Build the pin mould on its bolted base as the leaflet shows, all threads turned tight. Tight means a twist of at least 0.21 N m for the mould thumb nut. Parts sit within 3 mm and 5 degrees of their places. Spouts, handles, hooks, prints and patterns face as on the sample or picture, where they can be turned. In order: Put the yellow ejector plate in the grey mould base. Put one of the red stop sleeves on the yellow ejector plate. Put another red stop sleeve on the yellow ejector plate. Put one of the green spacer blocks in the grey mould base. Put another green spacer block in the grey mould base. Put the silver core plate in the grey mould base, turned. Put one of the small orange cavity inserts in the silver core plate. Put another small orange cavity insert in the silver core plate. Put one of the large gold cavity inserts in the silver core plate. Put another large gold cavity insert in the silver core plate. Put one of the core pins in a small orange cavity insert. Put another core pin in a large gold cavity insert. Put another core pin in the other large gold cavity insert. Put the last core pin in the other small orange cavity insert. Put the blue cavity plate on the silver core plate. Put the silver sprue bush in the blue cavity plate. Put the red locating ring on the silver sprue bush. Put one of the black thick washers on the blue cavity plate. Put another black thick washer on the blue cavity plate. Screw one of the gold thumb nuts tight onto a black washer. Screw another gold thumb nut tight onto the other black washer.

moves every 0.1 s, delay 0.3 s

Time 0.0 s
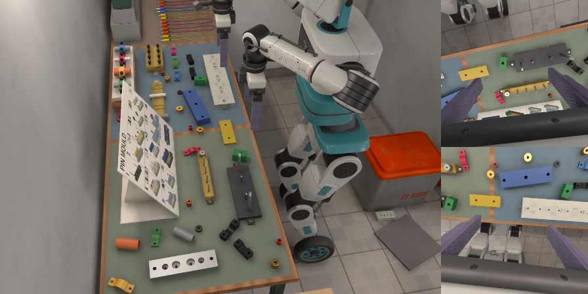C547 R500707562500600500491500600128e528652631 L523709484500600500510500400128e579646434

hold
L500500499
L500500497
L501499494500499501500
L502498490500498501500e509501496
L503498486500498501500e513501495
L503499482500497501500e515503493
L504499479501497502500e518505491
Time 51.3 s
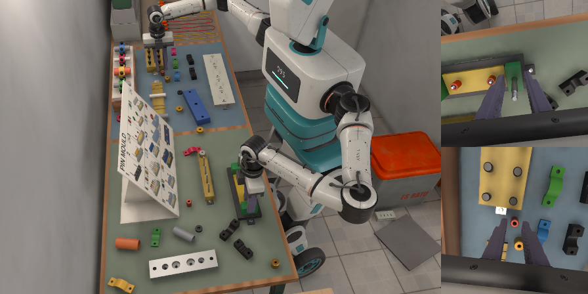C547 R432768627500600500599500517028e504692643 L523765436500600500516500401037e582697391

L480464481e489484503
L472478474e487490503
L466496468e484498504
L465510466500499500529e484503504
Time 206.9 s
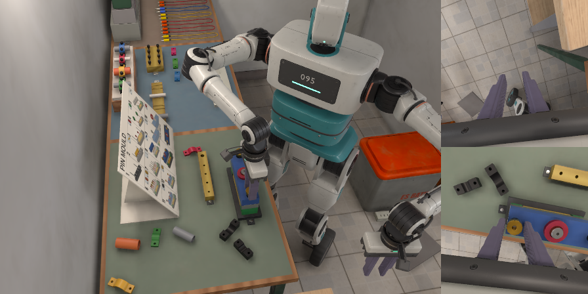C547 R523749436500600499469501595036e482673499 L605758375500600500400500500032e667695418

R500500500500446500500
R500500500500446500500
R500500500500451500500e500503499
R500500500500470500500
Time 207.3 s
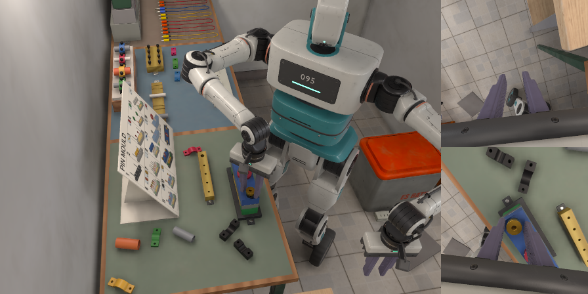C547 R522749436500600500410500543036e481676499 L605758375500600500400500500032e667695418

R500500500500489500500
hold
R500500500500501500464
hold
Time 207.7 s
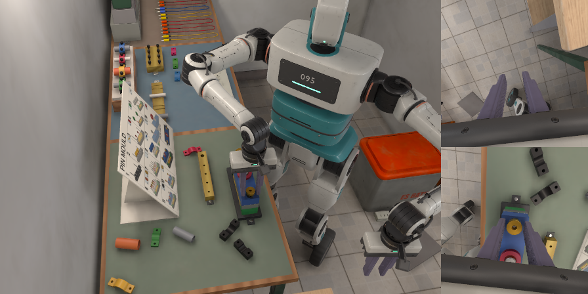C547 R522749436500600500401500485036e481678499 L605758375500600500400500500032e667695418

hold
hold
hold
hold
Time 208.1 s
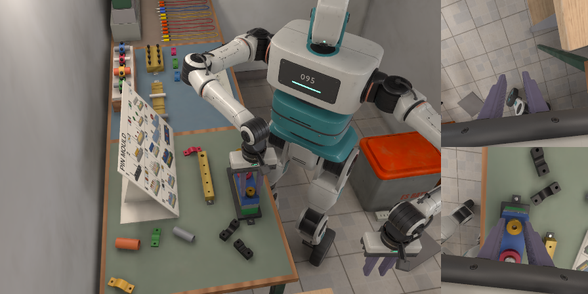C547 R522749436501600500401501486036e481678499 L605758375500600500400500500032e667695418

R500500500500503500500
R500500500500522500500
R500500500500543500500
R500500500500552500500
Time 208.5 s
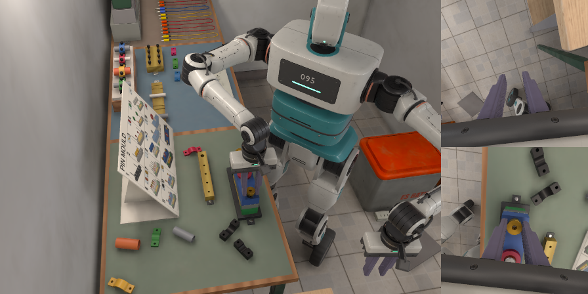C547 R523749436500600500401501488028e481678499 L605758375500600500400500500032e667695418

R500500500500554500500e502490501
R500500500500554500500
R500500500500554500500
R500500500500553500500
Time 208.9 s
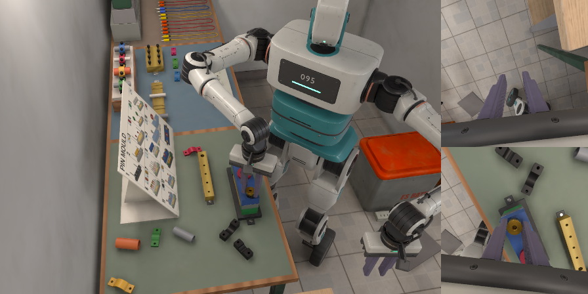C547 R523749436500600500413501549028e481677499 L605758375500600500400500500032e667695418

R500500500501553500500
R500500500501554500500
R500500500500554500500
R500500500500554500500e504490500
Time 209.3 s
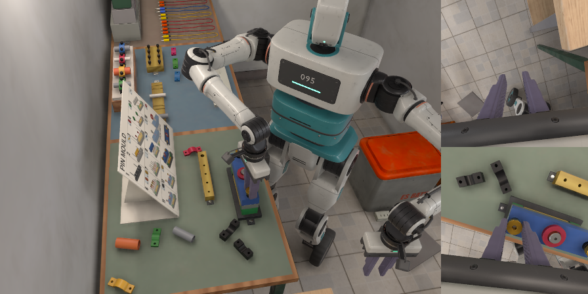C547 R523749436500600500476500597028e482673499 L605758375500600500400500500032e667695418

R500500500500554500500
R500500500500553500500
R500500500500553500500
R500500500500554500500
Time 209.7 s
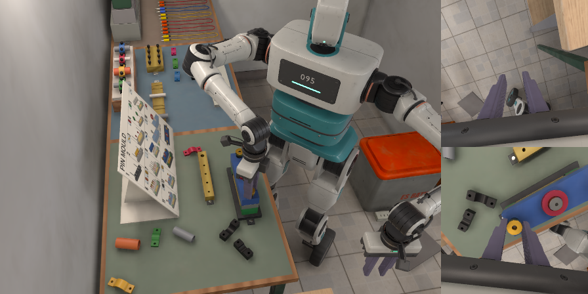C547 R523749436500600500556500583028e483670499 L605758375500600500400500500032e667695418

R500500500500554500500
R500500500500554500500e506488500
R500500500500553500500
R500500500500553500500
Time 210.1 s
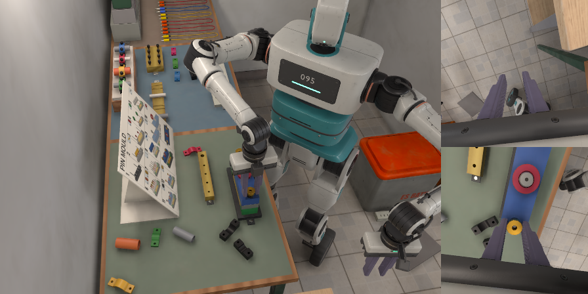C547 R523749436500600500600500505028e485666499 L605758375500600500400500500032e667695418

R500500500500554500500
R500500500500554500500
R500500500500554500500e509487501
R500500500500553500500
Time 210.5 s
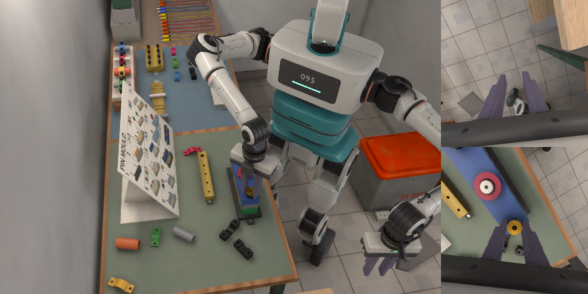C547 R522749436500600500579500438028e487662499 L605758375500600500400500500032e667695418

R500500500500553500500
R500500500500554500500
R500500500500554500500
R500500500500553500500
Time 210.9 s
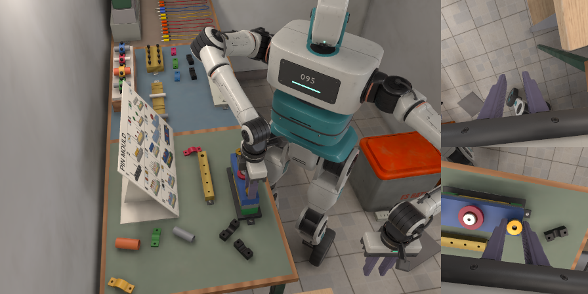C547 R522749436500600500508500400028e490657499 L605758375500600500400500500032e667695418

R500500500500550500500
R500500500500531500500
R500500500500510500500
hold
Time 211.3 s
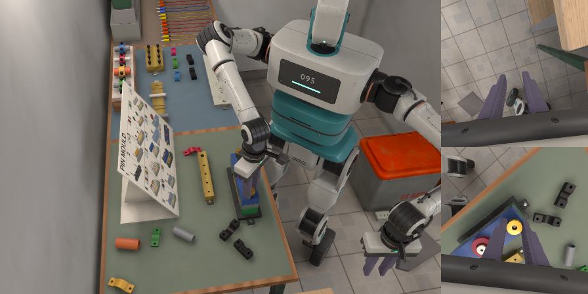C547 R522749436500600500433500426028e495652499 L605758375500600500400500500032e667695418

hold
R500500500500500500510
R500500500500500500508
hold
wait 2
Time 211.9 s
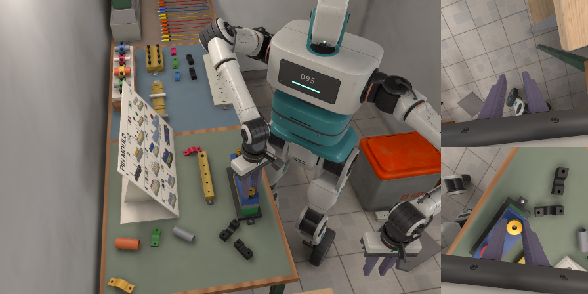C547 R523749436500600500420500439028e497650499 L605758375500600500400500500032e667695418

hold
R500500500500488500500
R500500500500466500500
R500500500500451500500
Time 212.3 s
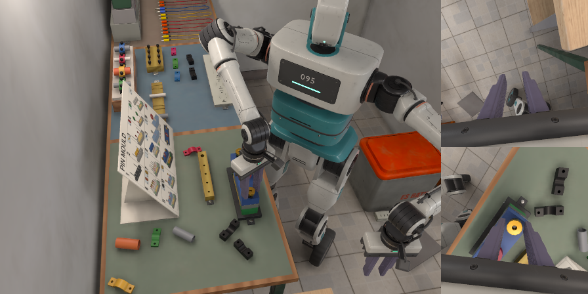C547 R523749436500600500421500439036e497650499 L605758375500600500400500500032e667695418

R500500500500447500500
R500500499500447500500
R500500500500447500500
R500500500500446500500e492509501
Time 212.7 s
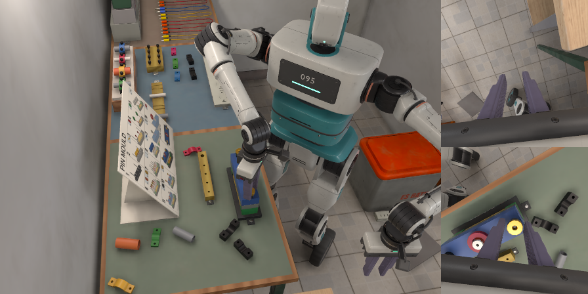C547 R523749436500600500474500403036e492655499 L605758375500600500400500500032e667695418

R500500500500446500500
R500500500500447500500
R500501500500447500500
R500501500500447500500
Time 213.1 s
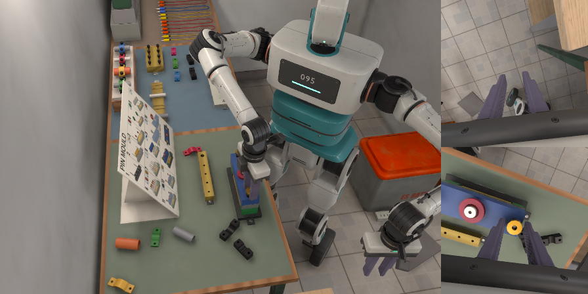C547 R522749436500600500544500410036e489658499 L605758375500600500400500500032e667695418

R500500500500447500500
R500500500500447499500e495507501
R500500500500446499500
R500500500500446500500
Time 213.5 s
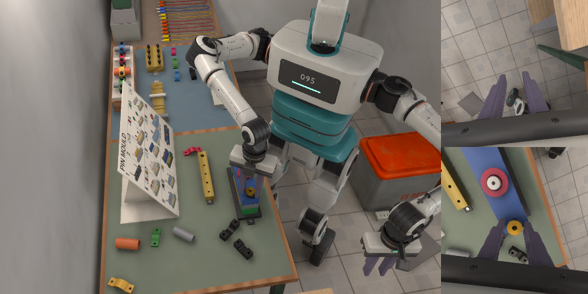C547 R523749436500600500596501471036e486664499 L605758375500600500400500500032e667695418

R500500500500447500500
R500500500500447500500
R500500500500447500500
R500500500500447500500
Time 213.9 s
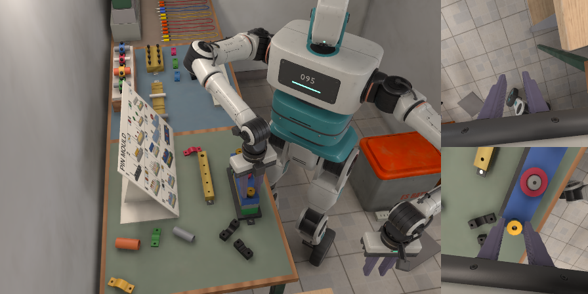C547 R522749436500600500586500551036e484667499 L605758375500600500400500500032e667695418

R500500500500446500500e498505500
R500500500500446500500
R500500500500447500500
R500500500500447500500
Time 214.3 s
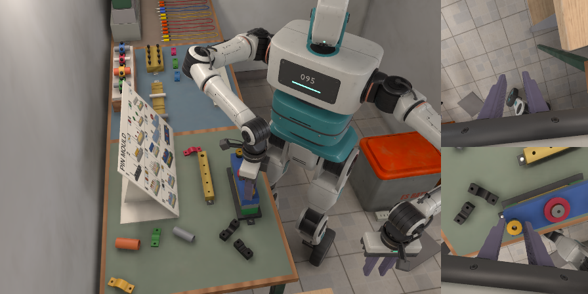C547 R522749436500600500522500598036e482672499 L605758375500600500400500500032e667695418

R500500500500447500500
R500500500500446500500
R500501500500446500500e500503499
R500500500500447500500
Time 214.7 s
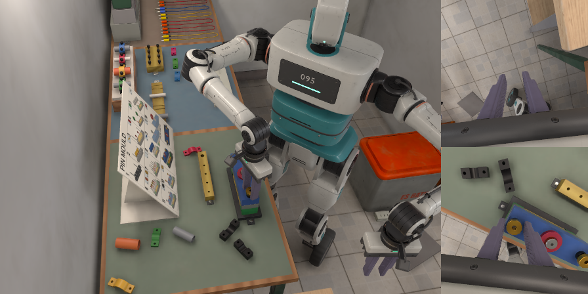C547 R522749436500600500443500582036e481674499 L605758375500600500400500500032e667695418

R500500500500447500500
R500500500500459500500
R500500500500481500500
hold
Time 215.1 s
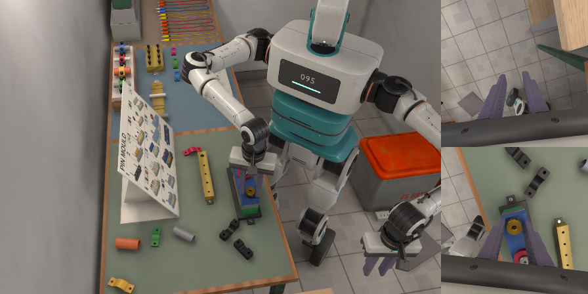C547 R522749436500600500401500514036e481677499 L605758375500600500400500500032e667695418

hold
R500500500500500500464
hold
hold
hold
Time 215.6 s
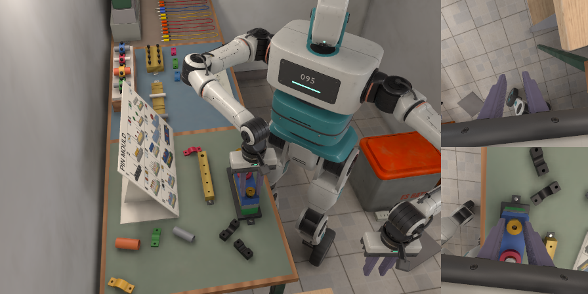C547 R522749436500600500401500487036e481678499 L605758375500600500400500500032e667695418

hold
hold
R500500500500512501500
R500500500500534501500
R500500500500549500500
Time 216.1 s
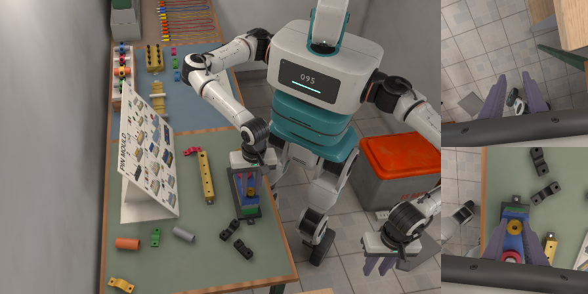C547 R523749436501600500401501487028e481678499 L605758375500600500400500500032e667695418

R500500500500553500500e502492500
R500500500500553500500
R500500500500553500500
R500500500500553500500
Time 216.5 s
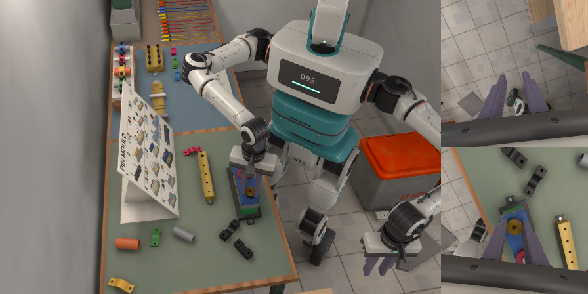C547 R523749436500600500413500550028e481676499 L605758375500600500400500500032e667695418

R500500500500554500500
R500500500500554500500
R500500500500553500500e503491500
R500500500500553500500
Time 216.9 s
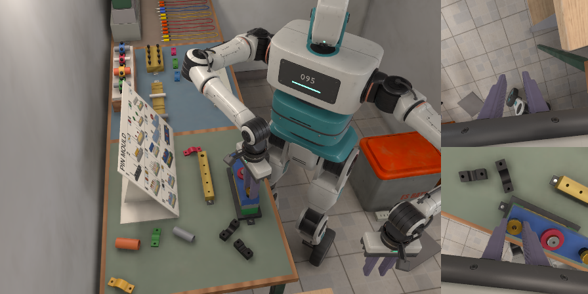C547 R523749436500600500467500594028e481674499 L605758375500600500400500500032e667695418

R500500500500554500500
R500500500500554500500
R500500500500553500500e504490501
R500500500500553500500
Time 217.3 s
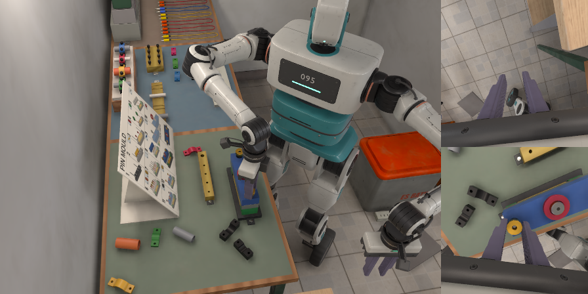C547 R523749436500600500547500588028e483671499 L605758375500600500400500500032e667695418

R500500500500553500500
R500500500500553500500
R500500500500554500500
R500500500500554500500e506488501
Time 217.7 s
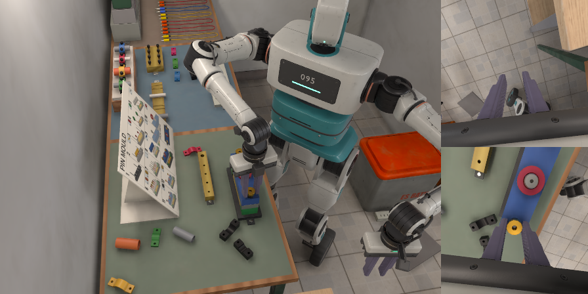C547 R523749436500600500597500526028e484667499 L605758375500600500400500500032e667695418

R500500500500553500500
R500500500500553500500
R500500500500553500500
R500500500500553500500
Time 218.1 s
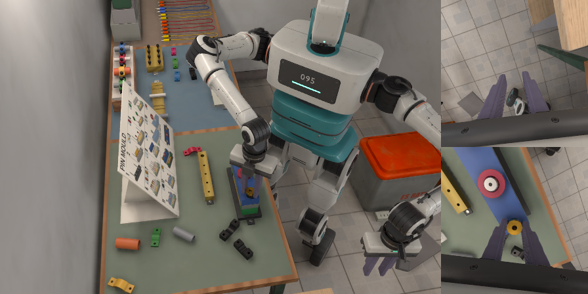C547 R523749436500600500579500438028e487662499 L605758375500600500400500500032e667695418

R500500500500554500500
R500500500500554500500
R500500500500553500500e511486501
R500500500500553500500
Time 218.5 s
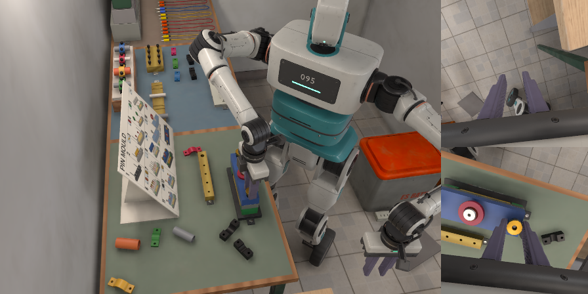C547 R523749436500600500519500402028e489659499 L605758375500600500400500500032e667695418

R500500500500553500500
R500500500500541500500
R500500500500519500500
R500500500500505500500
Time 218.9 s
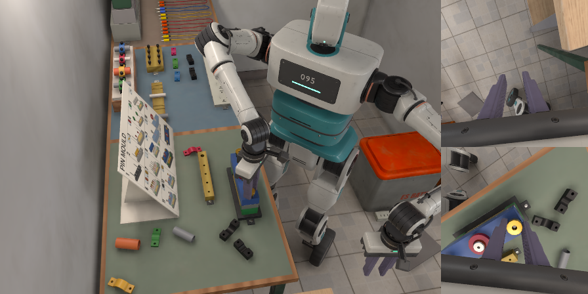C547 R523749436500600500441500419028e494653499 L605758375500600500400500500032e667695418

hold
hold
R500500500500499500510
R500500500500499500508
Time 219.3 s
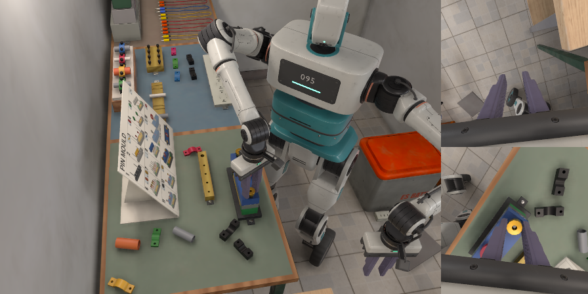C547 R523749436500600500421500439028e496651499 L605758375500600500400500500032e667695418

hold
hold
hold
hold
R500500500500488500500
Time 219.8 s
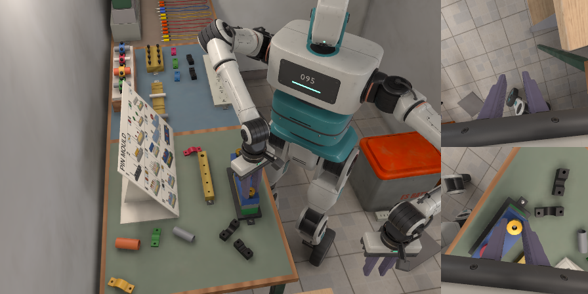C547 R523749436500600500421500438038e496651499 L605758375500600500400500500032e667695418

R500500500500467500500
R500500500500453500500
R500500500500448500500
R500500500500448500500
